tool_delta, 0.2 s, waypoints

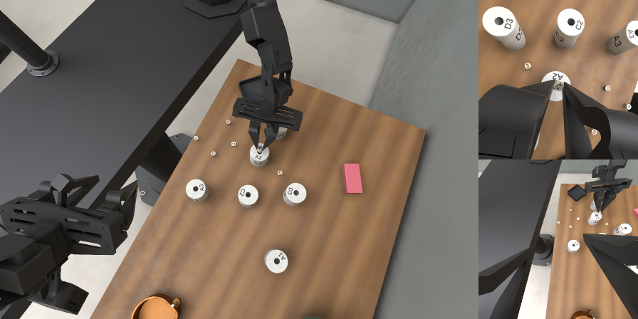R -200 370 76, 19 75 63, 98 -12 -16, 66. L 38 582 221, -11 89 -44, -96 1 27, 11. Camera 676, -2 95 30, 100 3 0

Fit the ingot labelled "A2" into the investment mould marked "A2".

R500500500500500500500 L492498507501503499496
